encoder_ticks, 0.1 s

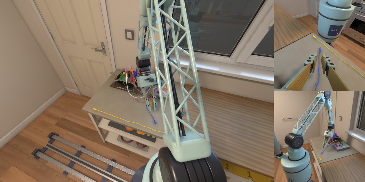R joints 23 45 120 -7 55 -3, 421 -202 880, -62 16 -76, 25 97 0, 20. Torso joints 128. Base. Camera 49 166 1560, 60 -38 -71, -54 -84 0
2312,2561,3416,1972,2669,2015,20,128,0,0,2048

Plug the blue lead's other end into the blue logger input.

2313,2567,3415,1971,2674,2017,20,128,0,0,2048
